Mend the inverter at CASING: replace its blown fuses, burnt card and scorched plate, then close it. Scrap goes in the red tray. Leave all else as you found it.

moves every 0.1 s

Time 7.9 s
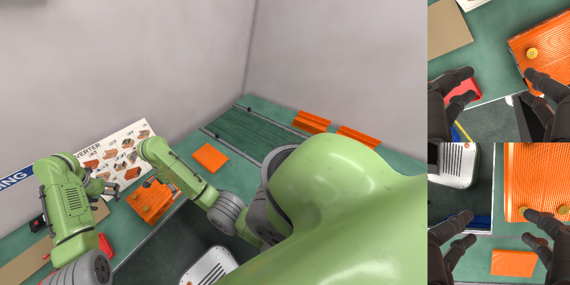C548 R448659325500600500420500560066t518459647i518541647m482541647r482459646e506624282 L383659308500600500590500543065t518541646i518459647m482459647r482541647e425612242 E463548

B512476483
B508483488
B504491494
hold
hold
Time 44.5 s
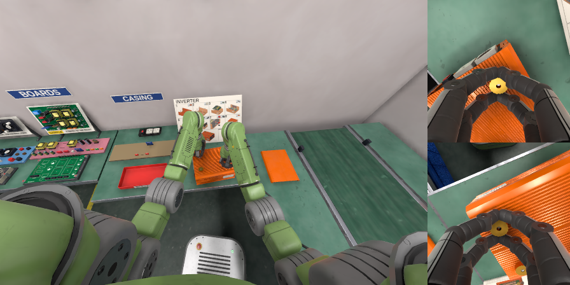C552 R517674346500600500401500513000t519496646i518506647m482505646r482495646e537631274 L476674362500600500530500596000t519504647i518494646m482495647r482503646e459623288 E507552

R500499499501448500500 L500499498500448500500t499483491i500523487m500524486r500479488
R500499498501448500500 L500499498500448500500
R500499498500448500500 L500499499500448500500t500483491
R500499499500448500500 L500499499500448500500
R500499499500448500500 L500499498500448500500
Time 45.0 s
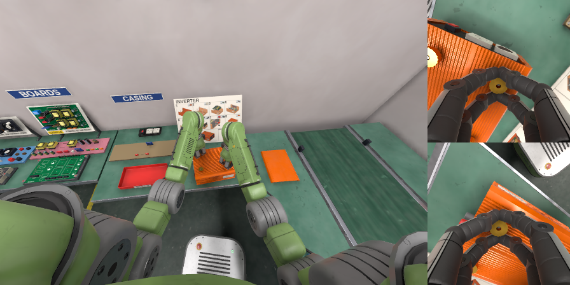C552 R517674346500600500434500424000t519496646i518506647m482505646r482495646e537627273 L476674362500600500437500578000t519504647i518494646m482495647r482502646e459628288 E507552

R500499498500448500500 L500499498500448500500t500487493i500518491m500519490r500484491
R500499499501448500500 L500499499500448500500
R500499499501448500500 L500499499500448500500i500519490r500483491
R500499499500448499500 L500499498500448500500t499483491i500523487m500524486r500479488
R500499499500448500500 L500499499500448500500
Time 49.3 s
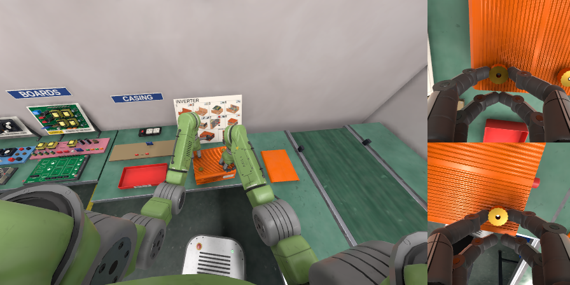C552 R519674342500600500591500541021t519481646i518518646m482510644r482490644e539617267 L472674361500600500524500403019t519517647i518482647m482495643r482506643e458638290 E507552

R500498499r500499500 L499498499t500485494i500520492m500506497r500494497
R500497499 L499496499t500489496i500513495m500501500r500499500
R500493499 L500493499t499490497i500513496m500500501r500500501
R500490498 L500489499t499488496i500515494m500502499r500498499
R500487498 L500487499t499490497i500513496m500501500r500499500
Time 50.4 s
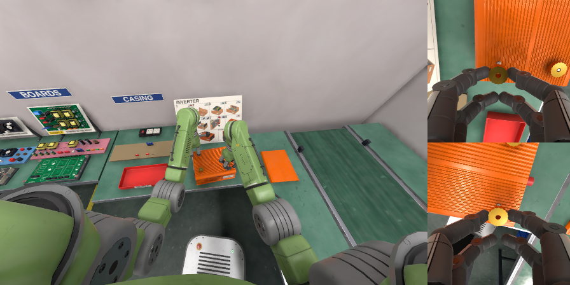C552 R519668342500600500591500541021t519481646i518518646m482511644r482490644e539616268 L472669361500600500524500403020t518517647i518481648m482493643r482508643e458634291 E507552

R502499500500504500500 L499499499500502500500t500490496
R504499501500511500500e500501502 L498499498500506500500t500489496i500515494r500498499e499496499
R509499503500523500500 L494499497500514500500i500516494m500503499r500497499
R514499505500535500500 L490499496500522500500
R516500506500544500500m500499500r500501500 L487499496500529500500
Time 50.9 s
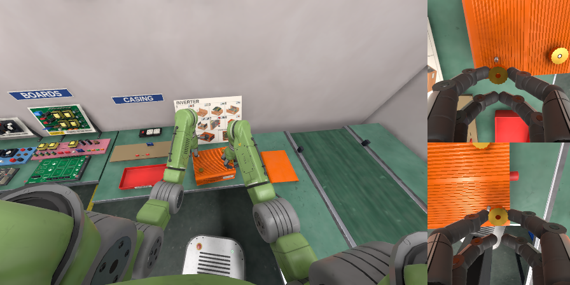C552 R523669344500600499600500509021t519481646i518518646m482511644r482490644e540618269 L469669361500600500504500400020t518517647i518481647m482494643r482507644e457633289 E507552

R518499507501548500500t500508498i500490497m500497499r500503499 L485499496500535500500t500487495i500518493m500505498r500495498
R518499507501549500500t500509497i500487496m500495498r500505498 L485500496500537500500t500486495i500520492m500507497r500493497
R519500507500549500500t500511496i500485494m500494497r500506497 L485501495500538500500t500485494i500522491m500509496r500491496
R519499508500550499500t500512495i500483493m500494497r500506497 L486503495500538500500t500484493i500524490m500510495r500490495
R518500507500549499500t500513495i500482493m500493497r500507497 L488506496500538500500
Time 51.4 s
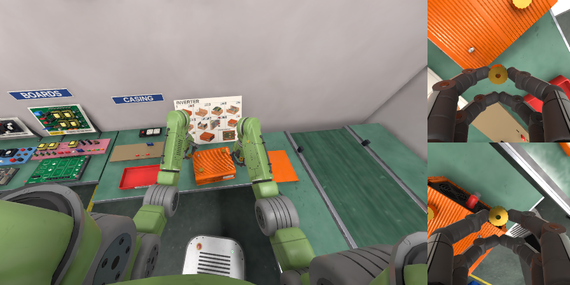C552 R532669348500600500567500426019t519482646i518518646m482507642r482494642e543622273 L461670359500600500440500420019t518517647i518481647m482495643r482506643e453632286 E507552

R517501506500549500500 L490507497501538500500
R515503506501549500500 L493509497500537501500
R513505505501550500500 L495509498500537501500
R512508504500550500500 L496511498500538500500
R510510504500549500500 L497513498500538500500
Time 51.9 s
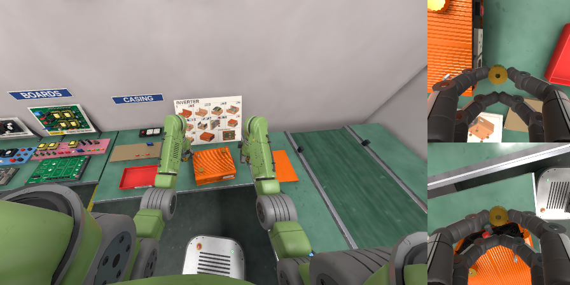C552 R540672352500600500480500402019t519482646i518518646m482506642r482494642e545627276 L457676358500600500402500480019t518516647i518481647m482495643r482506643e452632283 E507552

R508512503500549500500 L498514499500538500500
R506514501500549500500 L498515498500538500500
R504516501500549500500 L499516498501537500500
R503517500500550500500 L499516498501537500500
R503518500500550500500 L499515499500538500500
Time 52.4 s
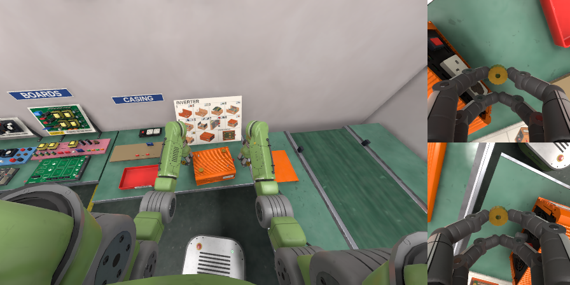C552 R543681353500600500409500458019t519482646i518518646m482506642r482494642e546634278 L456685358500600500413500549019t518516647i518481647m482495643r482506643e452633281 E507552

R502519500501549500500 L499515499500538500500
R502519500501550500500 L499516499500538500500
R502519500500550500500 L499516498501538500500
R502519500500549500500 L499516499501537500500
R502518499500543500500 L500514499500528500500
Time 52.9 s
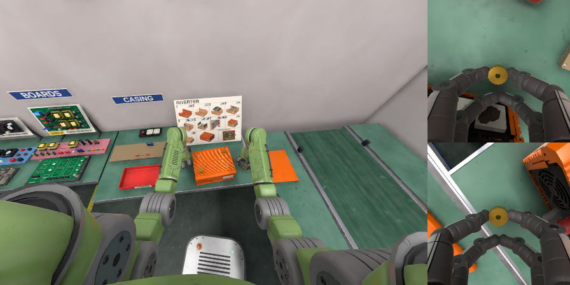C552 R545692354500600500412500547019t519482646i518518646m482506642r482494642e547639277 L455694358500600500467500594019t518516647i518481647m482495643r482506643e451634280 E507552

R502516499500533500500 L500510499500513500500
R501513499501520500500 L500508499
R500511499 L500507499
R500507499t500511496i501485495m500497499r500503499 L500505498
R500503499500500500500t500506498i501491497m500503501r500497501
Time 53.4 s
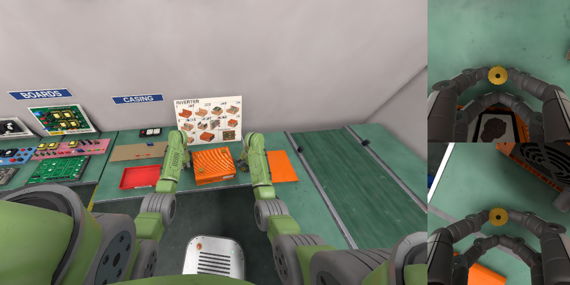C552 R545699354500600500432500573019t519482646i518518646m482506642r482494642e547641277 L455698358500600500478500597019t518516647i518482647m482495643r482506643e451635281 E507552

Rt500505498i501493498m500504502r500496502
Ri501493498
Rt500507498i501490497m500499500r500500499 L500500500i499523490
Ri501490497m500498499r500502499 Li499523490
Rt500508497i501490497 Li499524490
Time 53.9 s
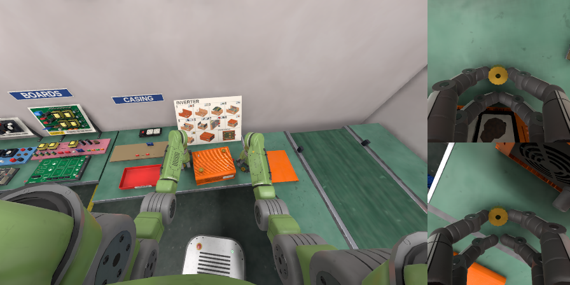C552 R545699354500600500432500573020t519482646i518518646m482508643r482492643e547641277 L455698358500600500478500597019t518517647i518482647m482495643r482506643e451635281 E507552

Ri501490497 Li499524490
Ri501490497 Li499524490
L500499499i499523490
Li498523490
Lm500508495r500491495
Lr500492495
Rt500505498i500493498 Lt500490496i500516494m500505497r500495497
Rt500501500i500498500 Lt500498499i500504499m500501500r500501500
Rt500499500i500501500m500501500r500499500 Lt500501500i500499500m500498501r500502501
Rt500499500i500502500m500502500r500498500 Lt500501500i500498500m500497501r500503501
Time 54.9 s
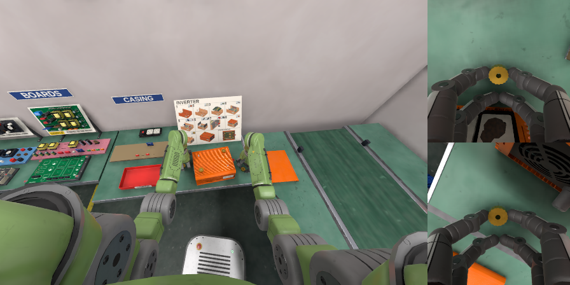C552 R545699354500600500432500573022t519481646i518519646m482508643r482492643e547641277 L455698358500600500478500597022t518519647i518480647m482493643r482508643e451635281 E507552

Rt500498500i500502500m500503500r500497500 Lt500501500i500498500m500496500r500503500
Rt500497500i500503500m500503500r500497500 Lt500502500i500498500r500503500
Rt500492500i500507500m500510501r500489501 Lt500506499i500494499m500489501r500510501
Rt500491501i500509501m500512503r500487503 Lt500508499i500490499m500486502r500513502
Rt500492501i500509501m500511503r500488503 Lt500505500i500494500m500487503r500512503
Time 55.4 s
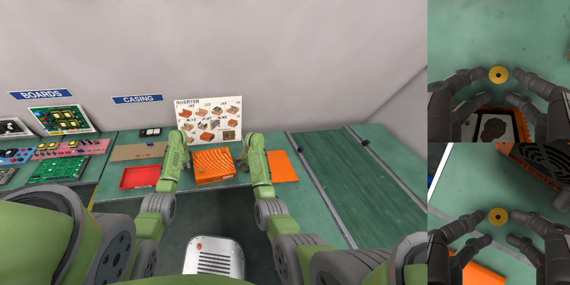C552 R545699354500600500432500573034t519474646i518524646m482519645r482480645e547641277 L455698358500600500478500597037t518526647i518473646m482481645r482519645e451635281 E507552

Rt500494501i500508501m500508502 Lt500501500i500499500m500491502r500508502
Rr500496501
Ri500505501m500503501r500497501 Li500502500
Rt500502500i500498500m500498500r500502500
Rt500508498i500489497m500490497r500510497 L500495499r500501500
R500499498t500514496i500481495m500482494r500517494 L500488498500503500500t500496500i500504500m500503500r500497500
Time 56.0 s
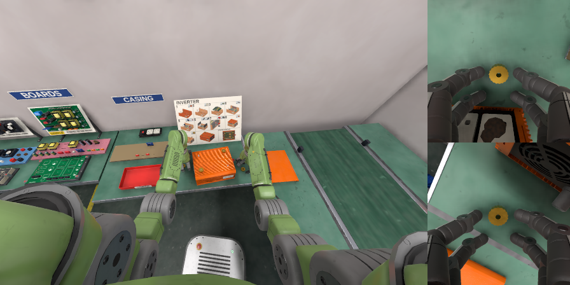C552 R545699354500600500432500573037t519473646i518526646m482522646r482479646e547641277 L455698358500600500478500597036t518526647i518474647m482475646r482525646e451635281 E507552

R500491499t500501500i500500501m500504501r500495501 L500478498500513500500t500490500i500509500m500509500r500491500
R501480499500503500500t500498502i500505503m500504503r500496503 L501468499500524500500t500499500i500502500m500501500r500498500
R501469499500510500500t500495502m500502503r500498503 L500463499500536500500t500495498i500509498m500508498r500492498
R500462499500518500500t500498501m500498501r500502501 L501462498500545500500t500496500i500503500m500502500r500497500
R498458500500524500500m500496500r500504500 L503464496500549500500t500496501i500504501m500503501r500496501
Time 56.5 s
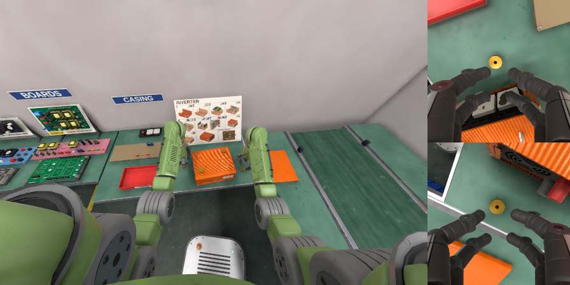C552 R545687354500600500444500583033t519475647i518524647m482518646r482482646e547639278 L455681358500600500529500596019t518518646i518483646m482482645r482517646e451628280 E507552

R495458501500528500500t500501500i500498500m500499500r500501500 L507468493500550500500t500497501i500503501m500502501r500497501
R489463504500529500500t500507498i500490497m500492497r500508497 L512475488499550500500t500498500m500504500
R482472508499529500500t500503500i500497500m500498500r500502500 L516482483499549501500t500494498i500507497m500507498r500493498
R473482513499528500500t500507501i500496501r500501501 L521489479500549500500t500499500i500501500m500502500r500499500
R466489515500528500500t500503501i500498501e486487519 L524494475500549500500e504499481
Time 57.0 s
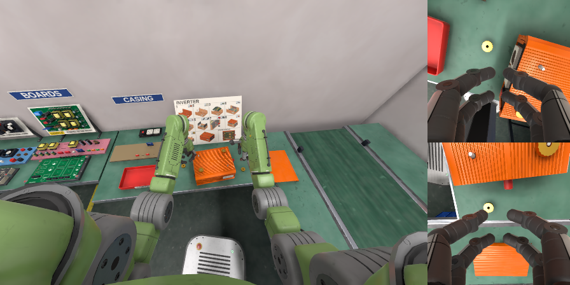C552 R537670358500600500494500600023t519479647i518519646m482514646r482486646e543632285 L463669351500600500594500533009t518512646i518488645m482487645r482512646e453620275 E507552

R462494517500528500500t500505500i500496500 L527496473500549500500e504504481
R463496517501526501500t500504499i500495499m500496499r500505499e483490518 L527498472499547500500e504505483
R468498514501522501500t500501500i500499500m500501500r500501500 L524499475499543500500
R475497511501517500500t500502499i500497499m500497499r500503499 L521498480499535499500
R484499506500511500500t500501500i500500501m500502500r500498500 L514499485499524499500
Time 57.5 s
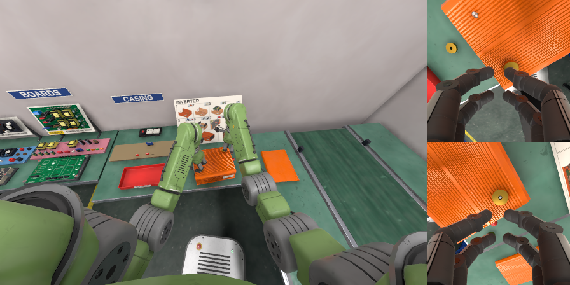C552 R519667366501600499538500593014t519485646i518515646m482513646r482488646e535625294 L476667337500600500589500453012t518514647i518486647m482486646r482514646e454620265 E507552

R491499503501507501500m500501500 L508499491500514500500
R496500501m500502501 L504499496500506500500
hold
R501499499i500500499
L500500499
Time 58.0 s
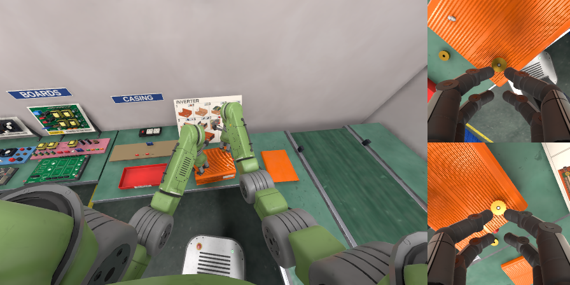C552 R516667368500600500543500590013t519486646i518514647m482515646r482486646e534625295 L478667335500600500582500442012t518514647i518486647m482486646r482514646e454619263 E507552

hold
hold
R497502500500499500500 L501501500500502500500
R493507502500497500500 L502502501500504500500
R491510503500496500500e498498502 L504505504500508500500e503507507
R492510503500496500500e496498502 L506509507500513500500e504508509
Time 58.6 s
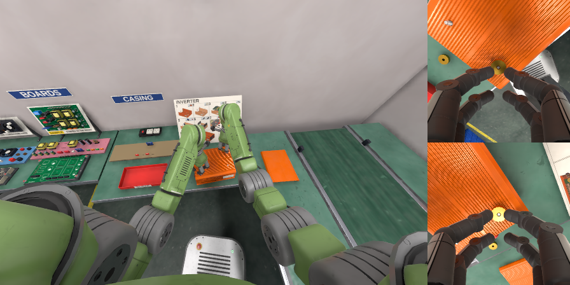C552 R514670369500600500540500592013t519486646i518515646m482515647r482486646e533625296 L479668336500600500578500437012t518514647i518486647m482486646r482514646e455620265 E507552

R495509502500497500500e497500501 L506511507500513500500e503506508
R498509500 L504512504500509500500
R500508499 L502511501501504500500
R500507498 L501511499
R501505498 L501507498
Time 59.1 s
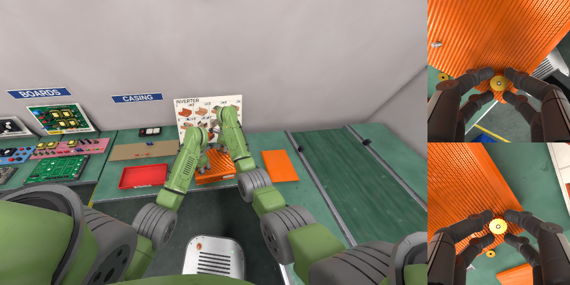C552 R512674370500600499538500593013t519486646i518515646m482515647r482486646e532625296 L481674339500600500568500427012t518514647i518486647m482486646r482514646e456623266 E507552

L500503499
R501500499
hold
Rm500499500 Lt500499500i500501500r500499500
Rt500504500i500496500m500495500r500504500 Lt500495500i500505500m500504500r500495500
hold
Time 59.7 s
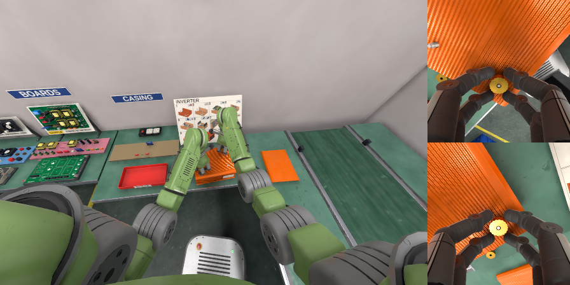C552 R513675370500600500538500593011t519486646i518514646m482513647r482487646e532625296 L481675339500600500568500427009t518512647i518487647m482487646r482512647e456623266 E507552

Rt500504500i500496500m500495500r500504500 Lt500495500i500506500m500504500r500495500
Rt500504500i500496500m500495500r500504500 Lt500495500i500506500m500504500r500495500
Rt500504500i500496500m500495500r500504500 Lt500495500i500505500m500504500r500495500
R500499499t500504500i500496500m500495500r500504500 Li500501499m500504500
Rt500504500i500496500r500504500 Lt500498499i500503499r500498499
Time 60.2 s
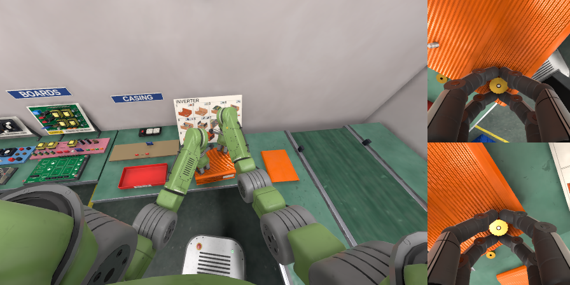C552 R512675370500600500538500593000t519493647i518508646m482507647r482492647e532625296 L481675339500600500568500427000t518507648i518493648m482492647r482507647e456623266 E507552

Rt500503499i500496499m500495498r500504499 Lt500492496i500512495m500509496r500490495
Rt500506497i500491496m500490495r500510496 Lt500487493i500521490m500517491r500482490
Rt500507496i500488494m500487493r500512494 Lt500483491i500525486m500521488r500477487
R500499499500492500500t500509495i500486493m500485492r500514492 L500499499500493500500
R500499499501481500500t500509495i500485492m500484491r500516491 L500499499500481500500
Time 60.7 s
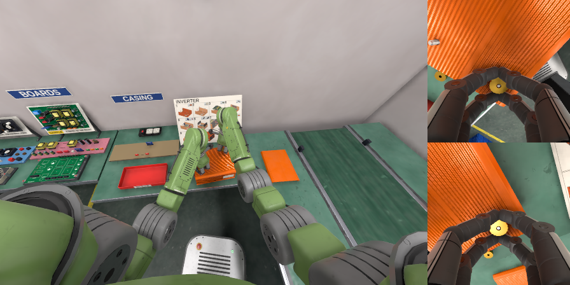C552 R512675370500600500529500596000t519495646i518506646m482505646r482493646e532625296 L481675339500600500574500433000t518504646i518494647m482495645r482505646e456623266 E507552

R500499498501467500500m500484492r500516492 L500499499500467500500
R500499498500454500500 L500499499500455500500
R500499499500448500500t500510495i500484492m500484492 L500498499500448500500t500487493i500521488m500517491r500481489
R501499499500446500500t500511495i500482491m500482491r500519491 L500498499500446500500r500482490
R501499498500446500500t500513494i500480490m500479489r500521489 L500499499500446500500t500486492i500522487m500518490r500480489
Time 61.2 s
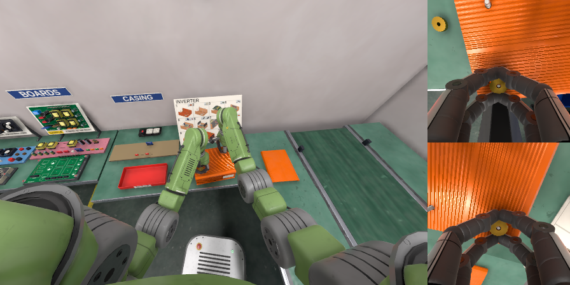C552 R512675370500600500444500583000t519496645i518506646m482504646r482494646e532624295 L481675339500600500599500515000t519503646i518496646m482496645r482503645e456627267 E507552

R501499499500446500500t500514493i500479489m500478488r500522488 L500499499500446500500e501506502
R500499499500446500500i500478488 L500499499500445500500
R500499499500445500500 L500499499500445500500
R501499499500445500500 L500499499500446501500
R501499498500446500500r500523488 L500499499500446501500
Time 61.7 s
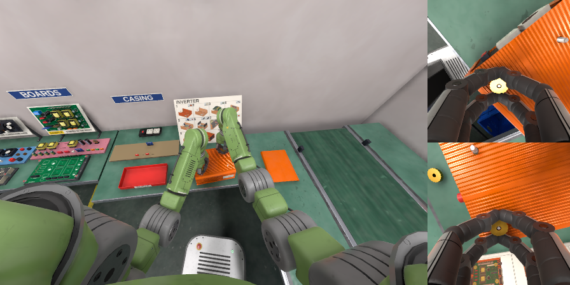C552 R512676370500600500400500495000t519496645i518506646m482504646r482494646e532622296 L481676339500600500538500592000t519504646i518496646m482496645r482503646e456632268 E507552

R500499499500446500500 L500499499500446500500
R500499499500446500500 L500499499500447500500
R500499498501446500500 L500499499500446500500i500521488
R500499498501446500500e500500499 L500499499500446500500e501501502
R500499499500446500500 L500499499500446500500
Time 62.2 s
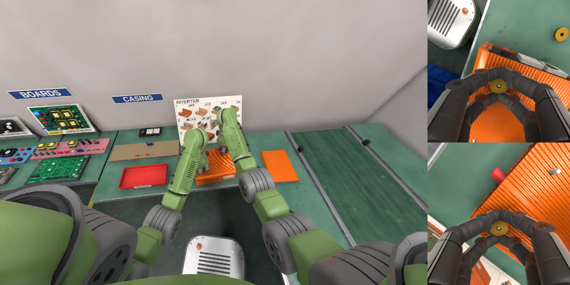C552 R512676369500600500451500413000t519496645i518506646m482504646r482493646e532621295 L481676339500600500442500581000t519505646i518497646m482496645r482503645e457636269 E507552

R501499499500446500500e500498503 L500499499500446500500e500498501
R501499499500446500500 L500499499500446500500
R500499499501446500500 L500499499500446500500
R500499498501446500500 L500499499500446500500
R501499498500446500500 L500499499500446500500
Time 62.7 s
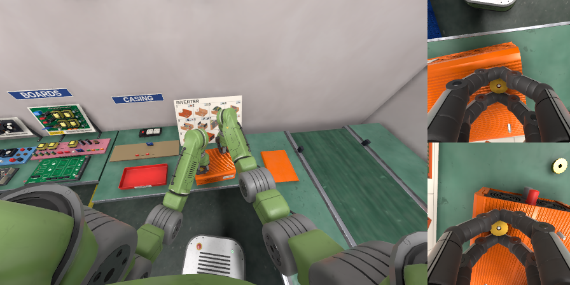C552 R512676370500600500548500413000t519496645i518506646m482504646r482493646e532620295 L481676339500600500400500493000t519505646i518497646m482495645r482502645e457639270 E507552

R501499499500446500500 L500499499500446500500
R501499499500446500500 L500499498500446500500
R501499499500445500500 L500499498500446500500
R500499499500445500500 L500499499500446500500
R501499499501446500500 L500499499500446500500
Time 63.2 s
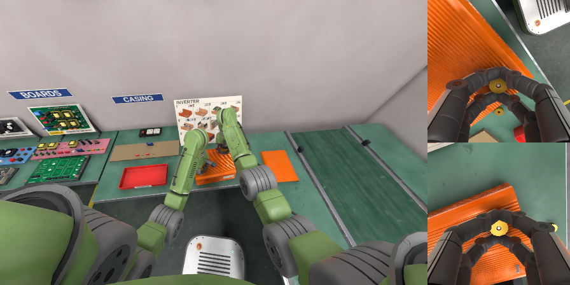C552 R512676370500600500600500496000t519496645i518506646m482504646r482493646e532616295 L481676339500600500454500411000t519505646i518497646m482494646r482503646e457642271 E507552

R501499499501446500500 L500499499500446500500
R501499499500452500500t499510494i500482490m500483490r500519490 L500500499500452500500t499488493i500517490m500517491r500484490
R500499499500461500500t499501498i500494496m500495496r500507496 L500500499500461500500t499497497i500505496m500506496r500496496
R500499499500474500500t500492501i500505500m500507500r500495500 L500499499500473500500t499506500i500493500m500495500r500508500
R500499499500486500500t500491501i500508501m500510501r500493500 L500499499500486500500t500508500i500490501m500493501r500510501
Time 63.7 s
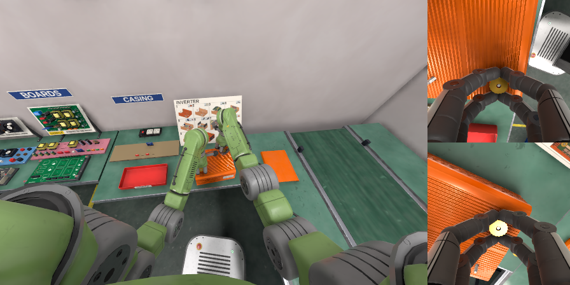C552 R512676370500600500578500562001t519491646i518508645m482507645r482492646e532614295 L481676339500600500523500403000t519509646i518494645m482491645r482507645e457641271 E507552

R500499499500502500500 L500499499500502500500
R500499498500517500500t500496501i500505501m500506501r500495501 L500499498501517500500i500492501m500496501r500506501
R500499498500533500500 L500499498501534500500i500497500r500502500
R500499499500547500500m500501500r500499500 L501499499500547500500i500499500
R501499499500553500500 L501500499499553500500
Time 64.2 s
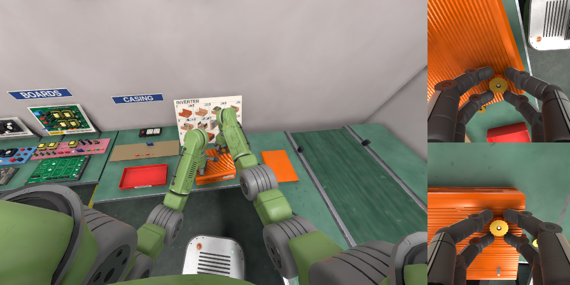C552 R512676370500600500599500512013t519485647i518514647m482514647r482486647e532615295 L481676339500600500469500405013t519515646i518485647m482486646r482514646e457640270 E507552

R501499499500555500500 L500500499500554500500i500501500
R501499499500555500500 L500499499500555500500
R500499499501555500500 L500499499500555500500
R500499498501555500500 L500499499500555500500
R500500498500555500500 L500499499500555500500
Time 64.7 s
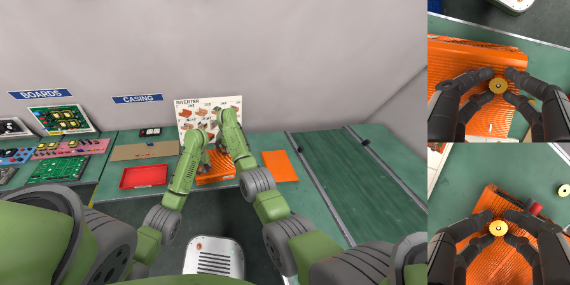C552 R512676370500600500561500421013t519485647i518514647m482514647r482486646e532619295 L481676339500600500402500478013t519515646i518486646m482486646r482514646e457636269 E507552

R500499499500555500500 L501500499500555500500
R500499499500556500500 L501500499500555500500
R500499499500555500500 L500499499500555500500
R501499499500555500500 L500498499500555500500
R501500499500555500500 L500499498500555500500
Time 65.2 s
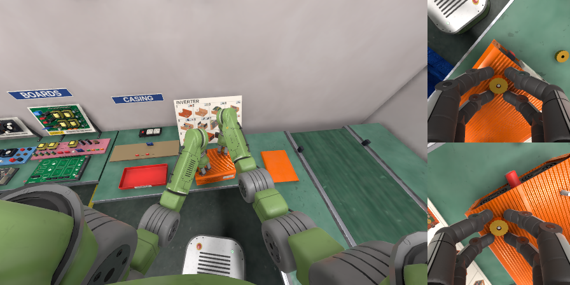C552 R512676370500600500463500407013t519485647i518514647m482514647r482486646e532622295 L481676339500600500432500573013t519515646i518486646m482486646r482514646e456631268 E507552

R500500499500555500500 L500500499501555500500
R500499499500555500500 L501500499501555500500
R501499498500555500500 L501499499500555500500
R501499498500555500500 L500499499500555500500
R500499499500555500500 L500499499500555500500
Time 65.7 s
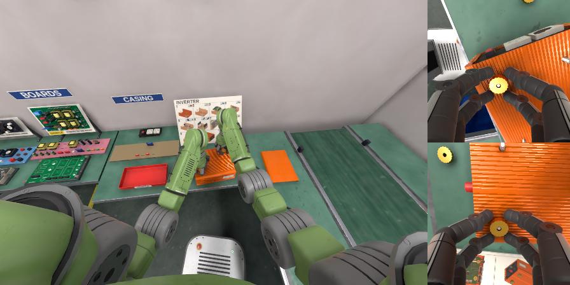C552 R513676369500600500401500485013t519485647i518514647m482514647r482486646e532624295 L481676339500600500528500596013t519515646i518486646m482486646r482514646e456627267 E507552

R500499499500555500500 L500500498500555500500
R500499499500555500500 L500499498500555500500
R501499499501555500500 L500499499500555500500e500496500
R501499499501555500500e500502502 L501499499500555500500e500502501
R500500498500555500500 L501500499500555500500
